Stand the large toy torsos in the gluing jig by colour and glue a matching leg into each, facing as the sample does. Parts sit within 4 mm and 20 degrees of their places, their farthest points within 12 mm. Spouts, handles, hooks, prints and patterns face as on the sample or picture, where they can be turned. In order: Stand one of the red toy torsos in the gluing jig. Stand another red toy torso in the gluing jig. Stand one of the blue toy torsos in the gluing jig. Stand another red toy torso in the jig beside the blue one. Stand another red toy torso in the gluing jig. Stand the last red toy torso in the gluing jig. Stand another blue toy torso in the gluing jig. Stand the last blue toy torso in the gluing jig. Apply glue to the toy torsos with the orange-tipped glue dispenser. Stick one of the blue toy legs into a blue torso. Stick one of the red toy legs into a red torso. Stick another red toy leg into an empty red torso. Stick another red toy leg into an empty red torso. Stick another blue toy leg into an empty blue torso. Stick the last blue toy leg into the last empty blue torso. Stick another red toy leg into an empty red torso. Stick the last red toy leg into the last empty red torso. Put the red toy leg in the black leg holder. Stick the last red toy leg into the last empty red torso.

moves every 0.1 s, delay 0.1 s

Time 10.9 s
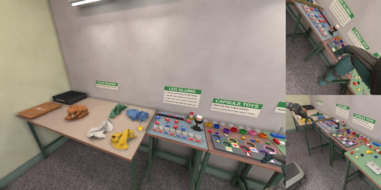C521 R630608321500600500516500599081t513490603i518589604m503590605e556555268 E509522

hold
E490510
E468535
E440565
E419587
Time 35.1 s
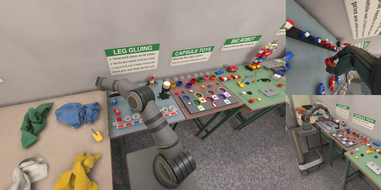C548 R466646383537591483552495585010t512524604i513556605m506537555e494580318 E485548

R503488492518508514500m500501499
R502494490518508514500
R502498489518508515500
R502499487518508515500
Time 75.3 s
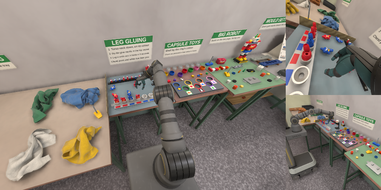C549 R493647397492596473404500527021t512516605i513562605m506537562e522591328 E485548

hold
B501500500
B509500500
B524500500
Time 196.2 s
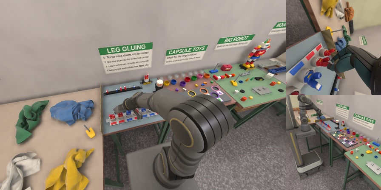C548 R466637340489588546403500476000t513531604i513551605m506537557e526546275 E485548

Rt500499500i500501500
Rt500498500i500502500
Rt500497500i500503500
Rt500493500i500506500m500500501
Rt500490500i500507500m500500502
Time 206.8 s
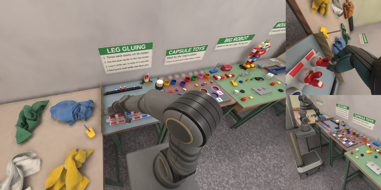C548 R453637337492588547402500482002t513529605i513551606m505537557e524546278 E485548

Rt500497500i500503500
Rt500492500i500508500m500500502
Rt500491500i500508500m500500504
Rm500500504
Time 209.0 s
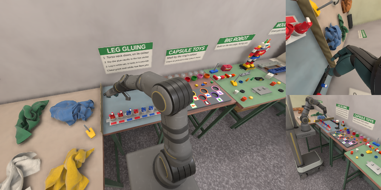C548 R449633370490589545403500478017t513519605i513560606m505536562e519553298 E485548

R494500570501498500500e481539544
R495500564501498500500e483542542
R495501555501497501500e485541536
R497506540e489535529
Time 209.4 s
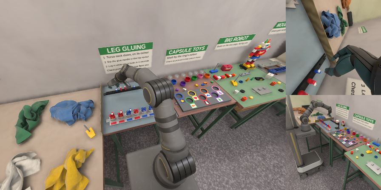C548 R447633392489589545403501475017t513519605i513560606m505536562e513565312 E485548

R498514526501498501500
R500520514501498500500
R500520506
R500515502
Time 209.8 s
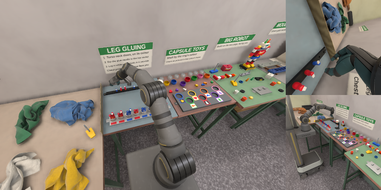C548 R446638400488588545404500473017t513519605i513560606m505536562e510575320 E485548

R500508500500499500500
R501503500
hold
hold
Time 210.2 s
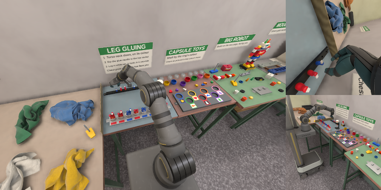C548 R446641400487588545404501472017t513519605i513560606m505536562e510577321 E485548

hold
R500506500500501501500t499501500i499498500
R500512499500502501500t500506499i500493499
R500518499t500503500i500497500
R500519499
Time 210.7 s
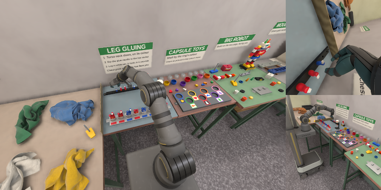C548 R446642400487588545404500472015t513520605i513558606m505536562e510577322 E485548

R500516500
R501511500
R501506500
R501503500
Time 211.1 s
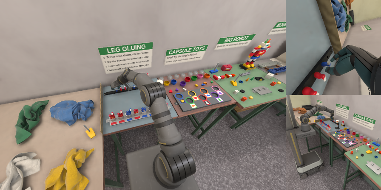C548 R446648400487588545404500473012t513522605i513557606m505536562e510579323 E485548

hold
hold
hold
Rt500503500i500495500
Rt500505500i500493500
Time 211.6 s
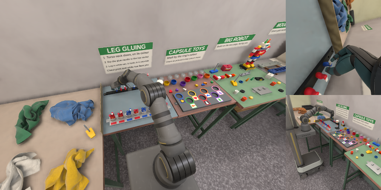C548 R446649400487588545404500473012t513522605i513557606m505536562e510579323 E485548

Ri500493500
Rt500505500i501492500
Rt500505500i501493500
Rt500505500i501492499
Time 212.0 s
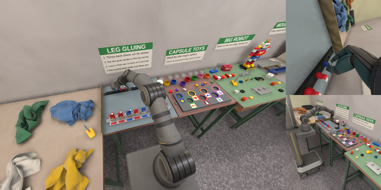C548 R446649400487588545404500473004t513526605i513549606m505536562e510579323 E485548

Rt500503499
Rt500505498i501492497m500500498
Rt500506498i500494498m500500497
R501496500
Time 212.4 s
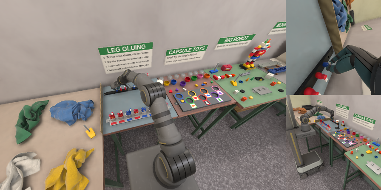C548 R446649400487588545404500473002t513527605i514546606m505536562e510579323 E485548

R501491500i501495498m500500497
R501483500
R500475500
R500467500
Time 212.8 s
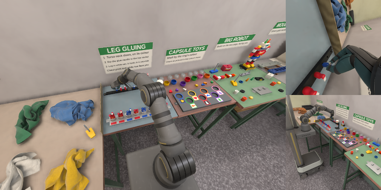C548 R446647400487588545404500473002t513527605i514546606m505537558e510578322 E485548

R501461499
R505461496
R511465491
R521474483
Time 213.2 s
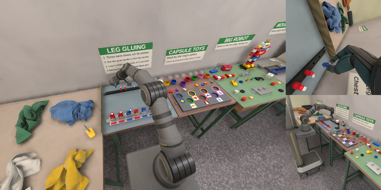C548 R447636400487588545404500473002t512527605i514547606m505537557e510574320 E485548

R532483473
R543491464
R550496457
R554499453
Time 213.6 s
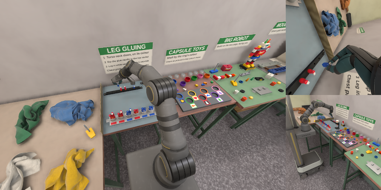C548 R455629393487588546404500473002t512527605i514547606m505537557e517564313 E485548

R555500452499501500500t502506498m500500499
R556501451
R556501451
R557501451
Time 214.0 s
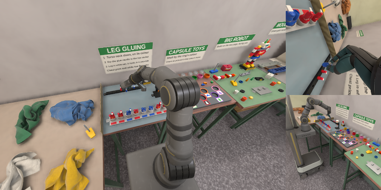C548 R472628378487588546403499474002t513527605i514547606m505537557e526552299 E485548

R556500452
R555500453
R551501456
R543503463
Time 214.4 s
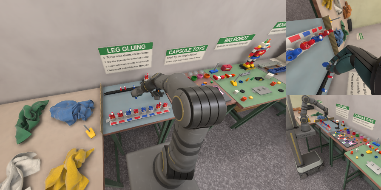C548 R490628362487588546403499474002t513528604i514547606m505537557e529547283 E485548

R533506472
R521509483
R512511491
hold
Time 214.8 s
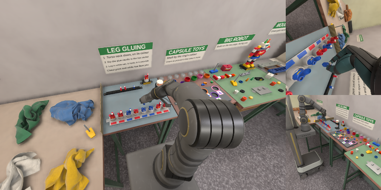C548 R502630352487588546403499474002t513528604i514547606m505537557e530546274 E485548

R502505499
R501502500
hold
hold
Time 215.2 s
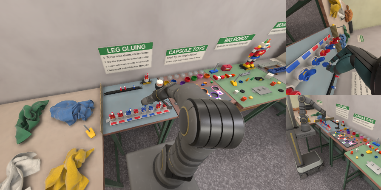C548 R503632351487588545403499474002t513528604i514547606m505537557e530546275 E485548

R499505501500503499500
R497510500500505499500
R497512500500505499500
R499510500
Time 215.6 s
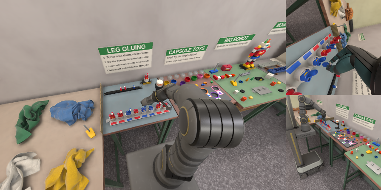C548 R503634351489588545403500477002t513528604i514547606m505537557e530546275 E485548

R500508500
R501507501
R500505501
R501504501
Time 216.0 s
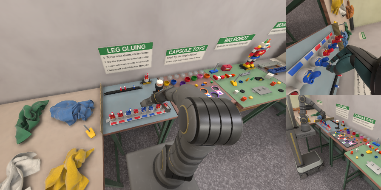C548 R503637351491588546402500479002t513528604i514547606m505537557e530546276 E485548

hold
hold
hold
hold
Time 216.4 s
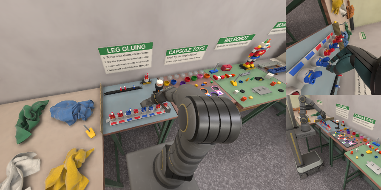C548 R503638351491588546402500479002t513528604i514547606m505537557e530546277 E485548

hold
Rt500503499i500497499
Rt501500500i500499500
Rt500499500i500501500
Rt500498500i500502500
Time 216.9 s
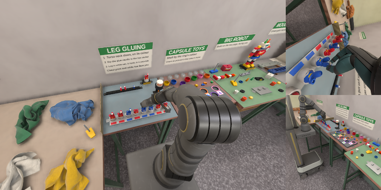C548 R503638351491588546402500479003t513527604i513547606m505537557e530546277 E485548

Rt500498500i500502500
Rt500497500i500503500
Rt500492500i500510499m500500502
Ri499511499m500499503
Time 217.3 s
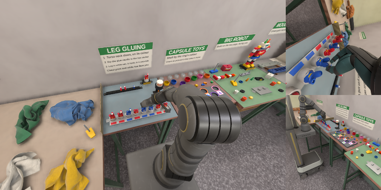C548 R503638351491588546402500479006t513525605i514549606m505537557e530546277 E485548

Rt499495500m500499503
Rt499499500i499504500m500499503
Rm500500502
hold
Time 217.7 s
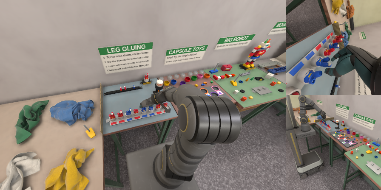C548 R503638351491588546402500479017t513518605i513560605m505535560e530546277 E485548

R500496500m500501501
R500489500m500501501
R499486503m500501501
R498487507500499500500
R494492516500497500500
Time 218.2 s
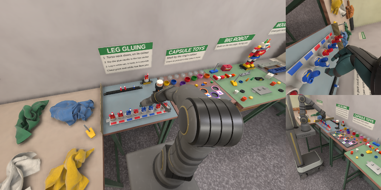C548 R503635351491588546402501479017t513518605i513560605m505536562e530546275 E485548

R490496529500496500500
R485498542500495500500
R481499554500495500500
R478500561500495500500
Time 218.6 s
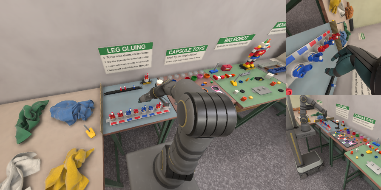C548 R500633358489589545403501476018t513518605i513560605m505536562e530547282 E485548

R477500565501495500500
R476500567501495501500e493527557
R476500567501495501500
R476500567501495500500
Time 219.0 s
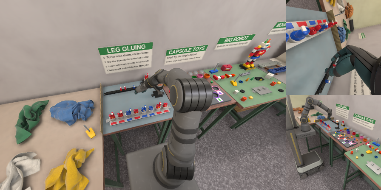C548 R493633378486589544405501470018t513518605i513560605m505536562e530553300 E485548

R477500566501495500500
R479501560501495500500
R482502552501495501500
R487507539501496501500
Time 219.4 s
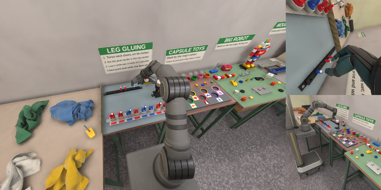C548 R484633401483589543407501463018t513518605i513560605m505536562e525570321 E485548

R492514524501496501500
R496519513501496500500
R498520506500496500500
R500516502500497500500
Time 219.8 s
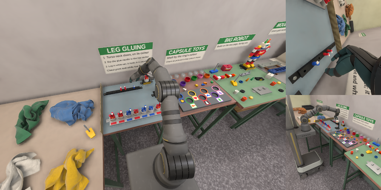C548 R481637409481588543409500459018t513518605i513560605m505536562e524580327 E485548

hold
hold
hold
hold
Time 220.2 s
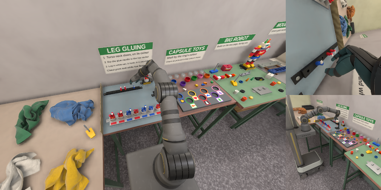C548 R481641409480588542410500457018t513518605i513560605m505536562e524582328 E485548

hold
R500506500t500503500i500497500
R500512500500501500500t501511498i501489498m500500499
R500518500t500503499i500497499m500500501
R501519499t501511497i502489497m500500499
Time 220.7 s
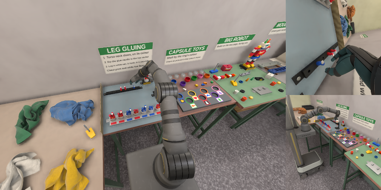C548 R481642410480588542410500457013t513522604i513557605m505536562e524582328 E485548

R501516500t500496501i500504501m500500501
R501511500
R500506500
R500503500
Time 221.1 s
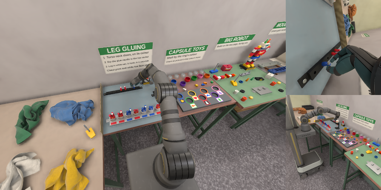C548 R481648409480588542409500458009t513524604i513555605m505536562e524584329 E485548

hold
hold
hold
Rt500504500i500498500
Rt500506500i500496500
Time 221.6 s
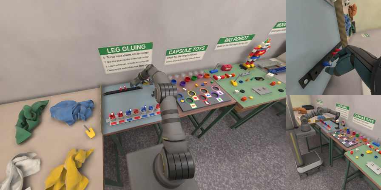C548 R481649409480588543409500458013t513521605i513557605m505536563e524584329 E485548

Ri500496500
Rt500505500i500495500
Rt500505500i500495500
Ri500495500
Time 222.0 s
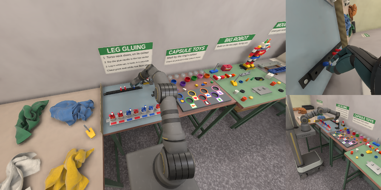C548 R481649409480588542409500458004t513528605i513552605m505536563e524584329 E485548

Rt499505500i500495500
Rt500502499i500497499
Rt500504498i501496498m500500498
R501496500t501506498i501495498m500500497
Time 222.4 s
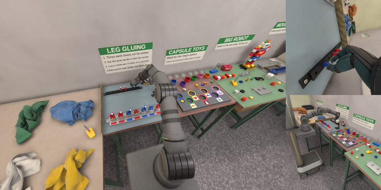C548 R481649409480588542409500458001t513529605i513550606m505536563e524584329 E485548

R501491500i501494499
R501483500m500500497
R500475500
R500466500500501500500
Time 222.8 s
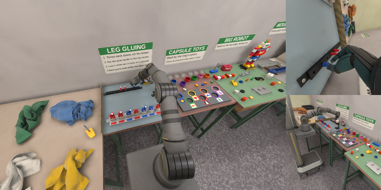C548 R481646409480588543409500458000t513530605i513549606m506537559e525583329 E485548

R500461499500502500500
R503461495500503500500
R507465488500504500500
R515475476500504500500
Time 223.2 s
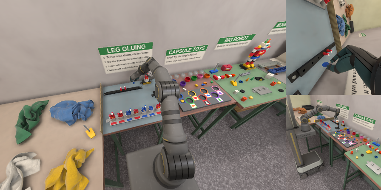C548 R482634409482588543408500460000t513530605i513549606m506537558e524579326 E485548

R523485464500504500500e509454464
R530493451500504500500t501507499i501494498m500500499
R536497442500504500500
R539499437500504500500
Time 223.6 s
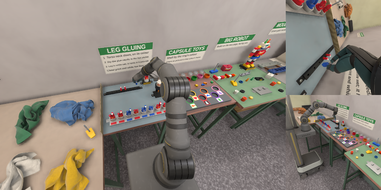C548 R490629395484588545406500465000t513530605i513549606m506537558e529561312 E485548

R540500435500504500500t501507498m500500499
R540501435499504500500
R539501435499504500500
R538500437499504499500
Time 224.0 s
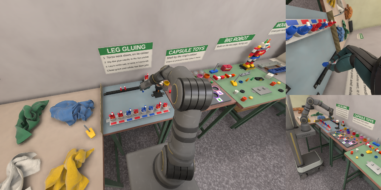C548 R502629377485588546405500469000t513531605i513550606m506537557e531552299 E485548

R536501441499504499500
R530503451499504500500
R523505462499504500500
R515509476499503500500
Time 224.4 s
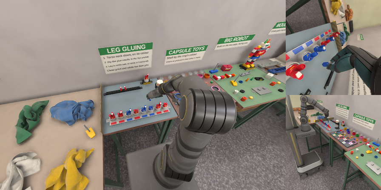C548 R513629359488588546404501474000t513531605i513550606m506537557e532547282 E485548

R508510487499503500500
R504509495
hold
hold
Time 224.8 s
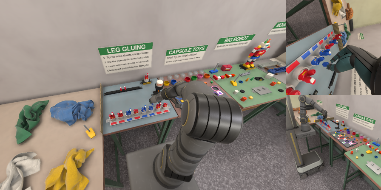C548 R516632354489588546403500477000t513531605i513550606m506537557e532546278 E485548

hold
hold
R500505501
R499509501
R499511501
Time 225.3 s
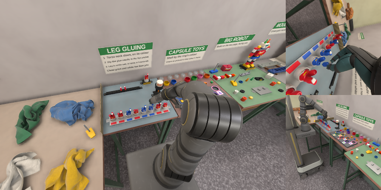C548 R516633354489588546403500477000t513531605i513550606m506537557e532546278 E485548

R500510500
R500508500
R501506500
R500505501
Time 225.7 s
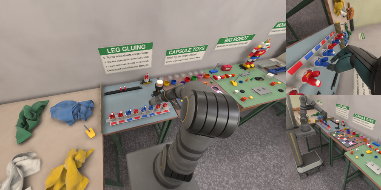C548 R516636354489588546403500477000t513531605i513550606m506537557e532546280 E485548

R500504501
R500503501
hold
hold
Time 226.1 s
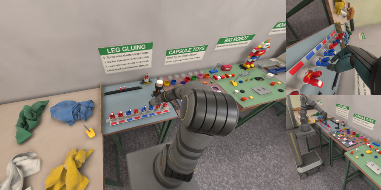C548 R515638354489588546403500477000t513531605i513550606m506537557e532547281 E485548

hold
Rt500503499i500497499
Rt500501500i500500501
Rt500499500i500501500
Rt500498500i500501500
Rt500497500i500502499
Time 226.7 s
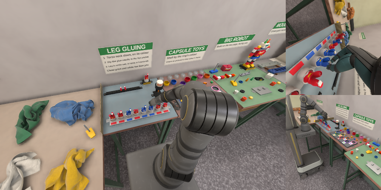C548 R516638354489588546403500477002t513530605i513551607m506537557e532547281 E485548

Rt501497500i500503500
Rt500492499i499508499m500500502
Rt500491499i500508499m500501503
hold
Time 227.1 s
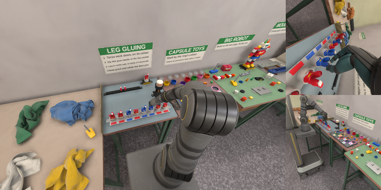C548 R516638354489588546403500477007t513526605i513554606m506537557e532547281 E485548

Ri500503500m500500502
Rm500499503
hold
R501496500
R501489500
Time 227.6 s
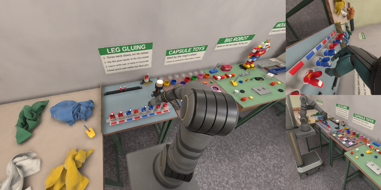C548 R516638354489588546403500477017t513519604i513560605m506536562e532547281 E485548

R499485502500499500500
R495487506500498500500
R488492513500497500500
R479496522500496500500
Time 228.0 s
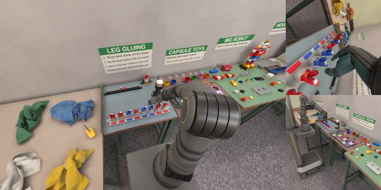C548 R515634354489588546403501476017t513519604i513560605m506536562e532546280 E485548

R469498532500495500500
R460499541500495500500
R454500547500494500500
R451500550500494500500
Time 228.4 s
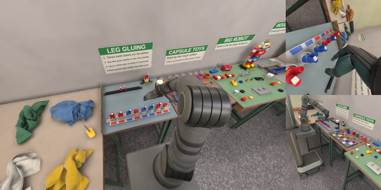C548 R507633363487588545404501471017t513519604i513560605m506536562e532548287 E485548

R450500550500495500500
R450500550500495500500
R450500550501495500500
R450500551501495501500
